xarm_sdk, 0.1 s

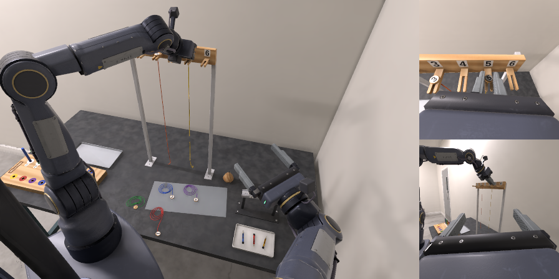R 482 -99 547, 12 98 17, 98 -15 16, 110. L 556 329 667, 71 43 -56, 52 -85 0, 19. Camera 92 -375 1001, 48 59 -65, 79 -61 3
right.set_servo_cartesian([482.3, -98.9, 546.9, 43.2, -76.6, -141.0])
right.set_gripper_position(850)
left.set_servo_cartesian([555.7, 328.6, 666.8, -179.8, -56.0, 31.2])
left.set_gripper_position(146)

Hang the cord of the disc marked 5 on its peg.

right.set_servo_cartesian([481.9, -99.0, 547.0, 43.1, -76.6, -141.0])
left.set_servo_cartesian([557.6, 329.8, 665.8, -179.7, -55.9, 31.1])
left.set_gripper_position(254)
